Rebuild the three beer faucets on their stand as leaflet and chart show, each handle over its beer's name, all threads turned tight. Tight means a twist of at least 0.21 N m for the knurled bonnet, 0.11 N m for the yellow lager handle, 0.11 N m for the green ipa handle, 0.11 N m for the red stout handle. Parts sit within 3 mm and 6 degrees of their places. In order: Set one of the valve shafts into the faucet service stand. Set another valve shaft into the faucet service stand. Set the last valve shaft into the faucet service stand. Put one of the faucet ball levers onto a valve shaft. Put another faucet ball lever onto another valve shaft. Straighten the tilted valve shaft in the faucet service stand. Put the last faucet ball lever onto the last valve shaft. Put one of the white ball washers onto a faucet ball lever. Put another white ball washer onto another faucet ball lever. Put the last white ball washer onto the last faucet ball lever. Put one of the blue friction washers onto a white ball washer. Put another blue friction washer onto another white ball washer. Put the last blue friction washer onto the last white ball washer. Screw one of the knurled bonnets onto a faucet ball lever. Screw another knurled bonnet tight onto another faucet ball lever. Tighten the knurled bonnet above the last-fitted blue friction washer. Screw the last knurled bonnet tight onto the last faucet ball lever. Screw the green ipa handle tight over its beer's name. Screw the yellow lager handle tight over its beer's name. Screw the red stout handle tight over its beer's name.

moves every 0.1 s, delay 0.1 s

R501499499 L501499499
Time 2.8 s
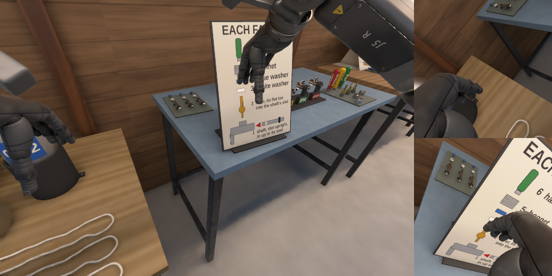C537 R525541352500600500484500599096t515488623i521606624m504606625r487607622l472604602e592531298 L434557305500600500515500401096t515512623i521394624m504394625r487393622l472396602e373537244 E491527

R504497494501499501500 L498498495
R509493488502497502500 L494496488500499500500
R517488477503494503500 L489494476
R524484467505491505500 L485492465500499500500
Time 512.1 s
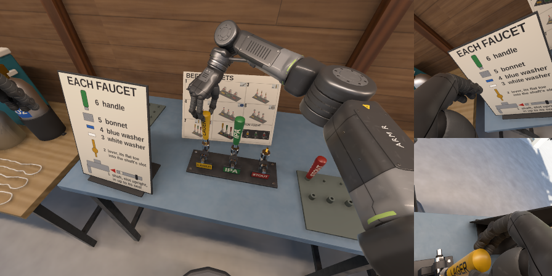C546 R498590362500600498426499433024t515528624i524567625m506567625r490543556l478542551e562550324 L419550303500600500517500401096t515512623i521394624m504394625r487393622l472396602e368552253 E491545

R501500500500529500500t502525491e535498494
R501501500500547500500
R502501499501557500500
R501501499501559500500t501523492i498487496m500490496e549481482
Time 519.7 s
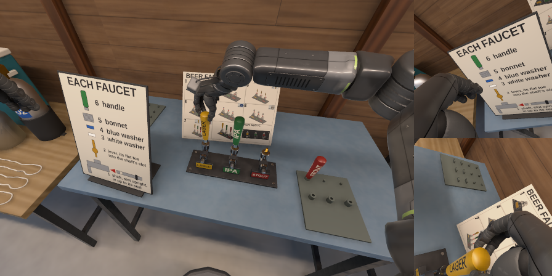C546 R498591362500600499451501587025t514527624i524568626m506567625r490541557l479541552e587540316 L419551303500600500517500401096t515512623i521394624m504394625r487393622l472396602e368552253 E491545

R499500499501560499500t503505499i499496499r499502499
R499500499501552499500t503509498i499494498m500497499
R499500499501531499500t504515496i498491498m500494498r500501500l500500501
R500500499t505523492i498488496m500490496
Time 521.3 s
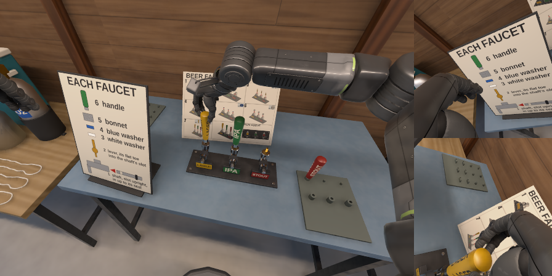C546 R498591362501600500436501577030t514525624i523570625m506570625r490543557l478541552e587541317 L419550303500600500517500401096t515512623i521394624m504394625r487393622l472396602e368552253 E491545

R501498500500454501500
R501499500500454501500e493527506
R501499500500454500500
R501499500500450500500
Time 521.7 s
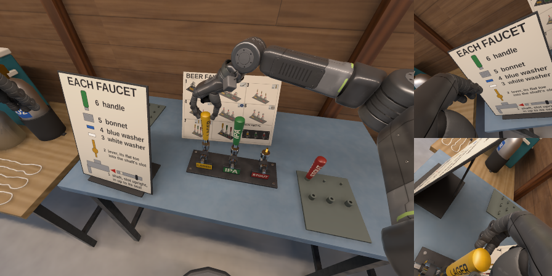C546 R498591362500600500403500525030t514525624i523569625m506570625r490543557l478541552e588548317 L419551303500600500517500401096t515512623i521394624m504394625r487393622l472396602e368552253 E491545

R501498499500447500500
R501499499500443500500
R501499499500444500500t501501500i500501500m501500500r500498509l501498508
R501499499500463500500t501506499i500497499m501497499l501498507
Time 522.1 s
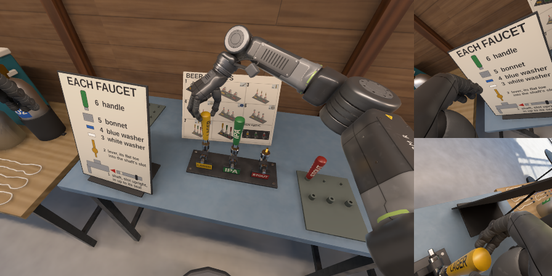C546 R498591362500600500411500454029t514525624i524570625m506570625r490542558l478541552e574555322 L419551303500600500517500401096t515512623i521394624m504394625r487393622l472396602e368552253 E491545

R501499498500491500500t503523493i499488497m500489496r500499504l501499504
R502499499501523499500t504538484i498481494m499482493r500500497l501500498e525500496
R502499499501546500500t505542480i497479493m499480492r500500497
R502499498501556500500t505540481r500500497l501501498e554496486
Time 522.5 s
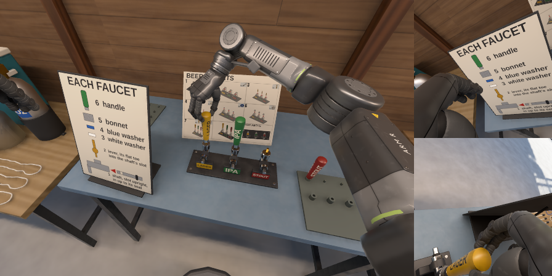C546 R498591362501600500412501452024t515528624i524567625m506567624r490541563l479539557e568555323 L419551303500600500517500401096t515512623i521394624m504394625r487393622l472396602e368552253 E491545

R501499498500557501500t505536484i497481494m500483493r500500497l501501498e547485484
R500499499500553501500t504531487i498484495m500485494l500500498
R500499499500549501500t504524492i498488497m500489496r500501497l500500498
R500499499501546500500t503517495i499491498m500492498l500500498
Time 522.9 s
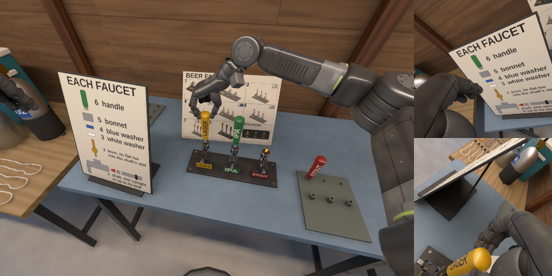C546 R498591362500600500403500525024t514529624i524567625m506567624r490540560l479540554e586550318 L419550303500600500517500401096t515512623i521394624m504394625r487393622l472396602e368552253 E491545

R500500499501546500500t503513497i499493499m500494499r500501497l500501498
R500500498500545500500t502510498i499495499m500496499l500501498e495489501
R500500498500547501500t502507498i499497499m500497499r500501498
R500500499500551500500l500501499
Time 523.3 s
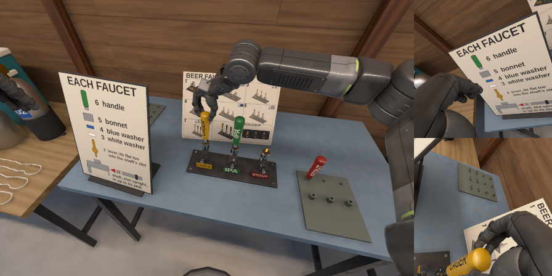C546 R498591362500600500436500576026t515527624i524568625m506568625r490542557l478541552e589544316 L419550303500600500517500401096t515512623i521394624m504394625r487393622l472396602e368552254 E491545

R500500499500554500500t502510498i499495499m500496499r499501499
R500500499500558500500t502516496i498492499m500493498r499501500
R500500499500554500500t502514497i499493499m500494498e455490511
R501500499500532499500t501504499i500498499m500498499r501500500
